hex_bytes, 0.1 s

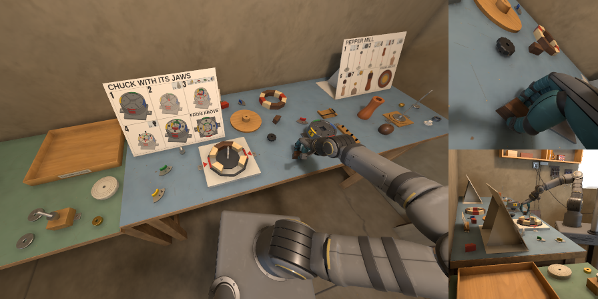R 322 556 387, -1 100 0, -4 0 100, 23, tips 13 21 105, 17 56 105, 4 56 106. Base. Camera 1430, 0 81 59, 100 0 0

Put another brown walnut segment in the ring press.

81B7F87BA800800800E8980080C7FB800800800800800800800800800
